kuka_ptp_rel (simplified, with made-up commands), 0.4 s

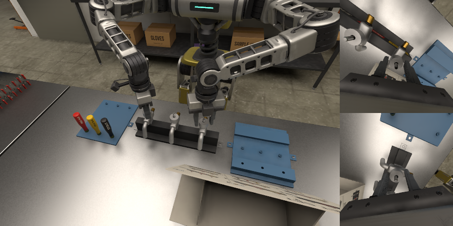R joints 98 23 -110 83 -81 74 -73, 495 -97 982, 0 0 -100, -76 -65 0, 43. L joints 97 30 -108 93 -85 76 89, 469 122 981, 0 0 -100, -47 88 0, 43. Torso joints 479. Base. Camera 896 223 1498, -60 -33 -73, -40 91 -8

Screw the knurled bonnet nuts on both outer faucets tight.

R: PTP_REL {A1 -0.78, A2 0.36, A3 1.17, A4 0.05, A5 -0.85, A6 0.60, A7 -44.43}
L: PTP_REL {A1 0.48, A2 0.08, A3 -0.86, A4 0.14, A5 0.47, A6 -1.10, A7 46.71}
